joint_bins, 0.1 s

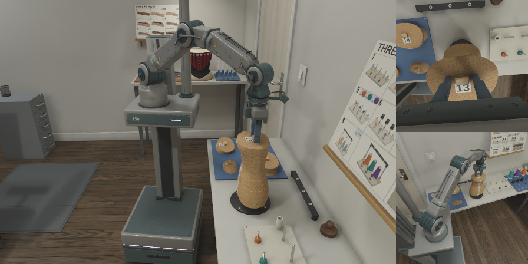R joints -47 52 3 61 -2 67 -48, 498 490 283, 0 0 -100, 99 13 0, 44. Torso joints 600. Base. Camera 1455 407 740, -90 -12 -42, -12 99 -2

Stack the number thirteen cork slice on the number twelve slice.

128 127 128 128 128 129 128 102 128 128 128 128
